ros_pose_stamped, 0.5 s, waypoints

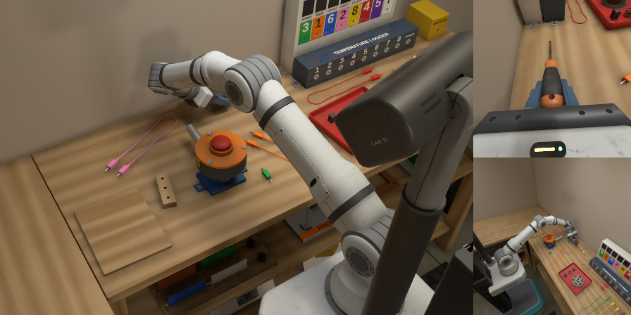R 745 -75 881, -1 -79 -61, -100 2 0, 32. Base. Camera -334 593 1920, 59 -39 -71, -53 -84 2
pose: {position: {x: 0.7451, y: -0.0749, z: 0.8811}, orientation: {x: 0.628, y: -0.642, z: 0.310, w: 0.313}}
gripper: {position: 0.0319}
base: {forward: 0.0000, left: 0.0000, turn_left: 0.000}

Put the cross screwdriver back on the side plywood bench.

pose: {position: {x: 0.7450, y: -0.0713, z: 0.8662}, orientation: {x: 0.630, y: -0.644, z: 0.305, w: 0.309}}
gripper: {position: 0.0499}
base: {forward: 0.0001, left: 0.0000, turn_left: 0.000}
